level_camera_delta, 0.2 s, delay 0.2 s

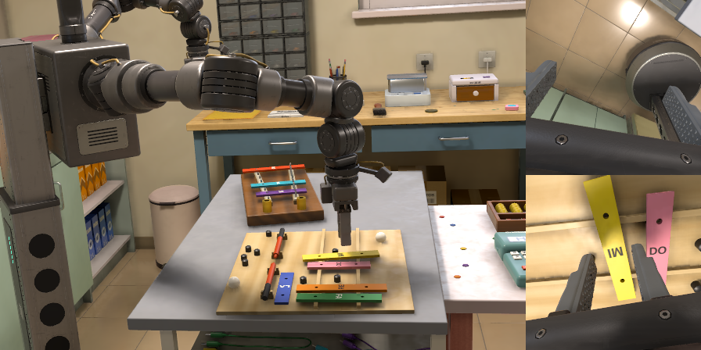R 133 550 1459, 0 100 0, 1 0 -100, 37. L -218 378 2341, 0 100 0, 13 0 -99, 110. Base. Camera 1413, -2 27 96, 100 7 0

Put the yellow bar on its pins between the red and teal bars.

R501526501 L500500500 B500500500
